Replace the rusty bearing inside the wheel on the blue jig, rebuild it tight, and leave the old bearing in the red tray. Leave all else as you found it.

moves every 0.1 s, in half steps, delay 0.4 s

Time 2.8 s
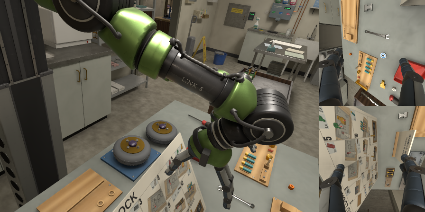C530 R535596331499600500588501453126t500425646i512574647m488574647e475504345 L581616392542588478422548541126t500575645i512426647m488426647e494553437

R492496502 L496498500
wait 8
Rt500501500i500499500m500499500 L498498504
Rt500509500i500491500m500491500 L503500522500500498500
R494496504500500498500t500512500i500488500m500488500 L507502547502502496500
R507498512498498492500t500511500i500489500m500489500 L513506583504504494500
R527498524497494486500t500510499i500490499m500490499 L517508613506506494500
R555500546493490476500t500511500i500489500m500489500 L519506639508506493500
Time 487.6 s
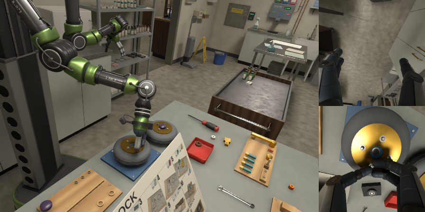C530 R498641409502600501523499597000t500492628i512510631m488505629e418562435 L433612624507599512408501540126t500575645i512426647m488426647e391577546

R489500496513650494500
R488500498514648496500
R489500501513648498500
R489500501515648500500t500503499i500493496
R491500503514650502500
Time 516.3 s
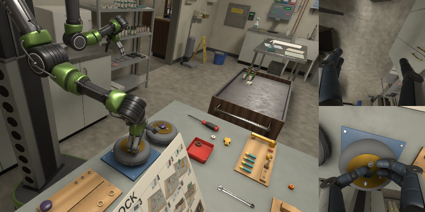C530 R495642409501600499474500404013t500484629i512515631m488515631e412564423 L433612624507599512408501540126t500575645i512426647m488426647e391577546

Rt500499500i500495500m500495500
Ri500499500m500495500
Rt500504498i500497498m500499499
hold
R499500502500518500500m500501499
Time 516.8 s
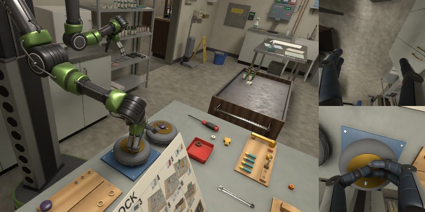C530 R495642409501600499474500403001t500490629i512509631m488508630e412564423 L433612624507599512408501540126t500575645i512426647m488426647e391577546

R499500504500552500500i500497498
R499500504502584501500t500504498i500496497m500499499
R501500504502602501500t500504498i500495497
R501500503500608500500i500494497
R503498503500610500500t500505498m500498500
R503500503501590498500t500506496i500493496
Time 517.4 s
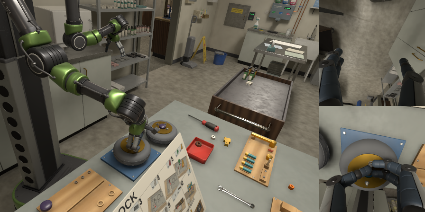C530 R495642409500600499464500407000t500491629i512509631m488506629e410565424 L433612624507599512408501540126t500575645i512426647m488426647e391577546

R504500499499556496500m500498500
Rt500507496i500493497m500498499
R501498496499508497500t500507496
Rm500498499
Rt500508495i500492497
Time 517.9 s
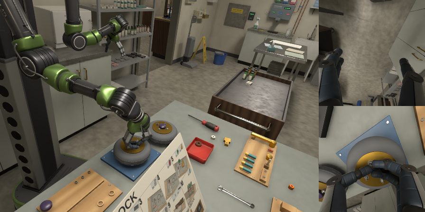C530 R495642411499600500410499456000t500492629i512508630m488504629e399571430 L433612624507599512408501540126t500575645i512426647m488426647e391577546

Rm500498499
R499498496500500500500t500504497i500496498m500502500
Rt500496499i500503499m500509501
Rt500490500i500508500m500514502
Rt500489501i500509500m500512502
Rt500491502i500507501
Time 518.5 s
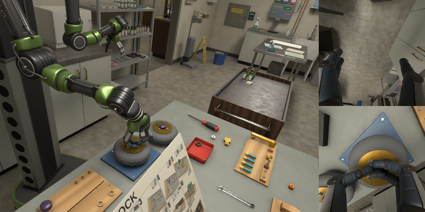C530 R495642411500600500406500466000t500493629i512509630m488503628e397572431 L433612624507599512408501540126t500575645i512426647m488426647e391577546

Rt500496501i500503501m500503501
Rt500499500
hold
R498496499
R498494499
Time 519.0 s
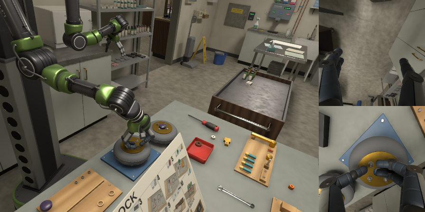C530 R496642410500600500406500466018t500481629i512517630m488516630e398572431 L433612623507599512408501540126t500575645i512426647m488426647e391577546

R498488499
R498486499
R498482499
R498480499
hold
hold
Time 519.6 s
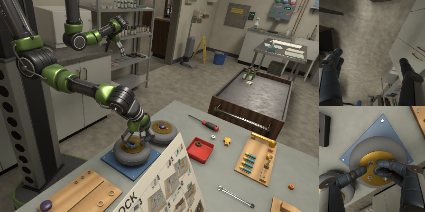C530 R496641410500600500406500466018t500482629i512517631m488517631e398572431 L433612624507599512408501540126t500575645i512426647m488426647e391577546

hold
R498498499
hold
hold
R496482499500492500500
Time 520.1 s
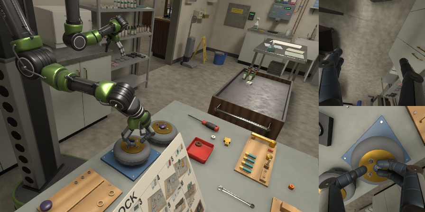C530 R495638410500600500406500466018t500482629i512517631m488517631e397572431 L433612624507599512408501540126t500575645i512426647m488426647e391577546

R489466494500480500500
R466456476500466500500
R438462457500456500500
R409474437500450500500
R394486424500448500500
R383496418500448500500
R382500416500448500500
R382500418498446499500
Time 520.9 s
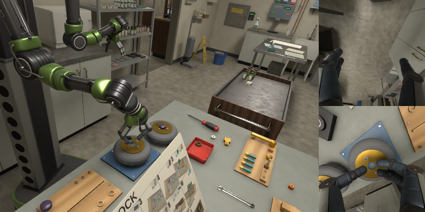C530 R491632407500600500413500451018t500482629i512517631m488517631e395572430 L433612624507599512408501540126t500575645i512426647m488426647e391577546

R382500418498446499500
R382502418496446499500
R385512419496448499500
R403542431496448501500
R426576449497448503500
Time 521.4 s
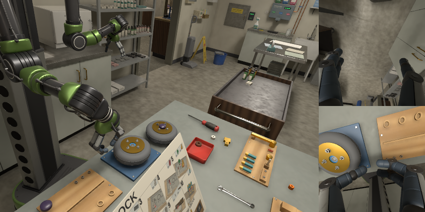C530 R468630390502600499438500422018t500482629i512517631m488517631e386574427 L433612623507599512408501540126t500575645i512426647m488426647e391577546

R457594471497448503500
R479588487499448504500
R492568498501456504500
R498548499502464507500
R498526499503480505500
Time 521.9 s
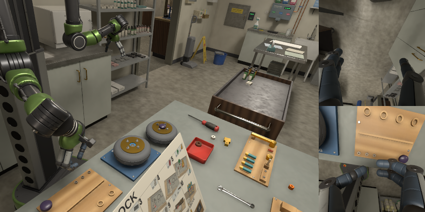C530 R446636375504600498472499404018t500482629i512517631m488517631e382575424 L432612623507599512408501540126t500575645i512426647m488426647e391577546

hold
R497502501
hold
hold
hold
